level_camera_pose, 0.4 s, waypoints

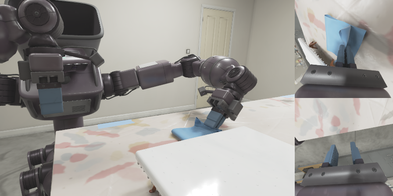R -200 109 361, 5 99 -12, 46 -13 -88, 36. L 199 212 515, -57 77 -30, 69 64 34, 3. Camera 1147, 0 24 97, 100 -1 0
R450527340505599488546487412036 L550553379443577470569564534003

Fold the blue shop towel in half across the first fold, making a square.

L550553379443577471569564534000
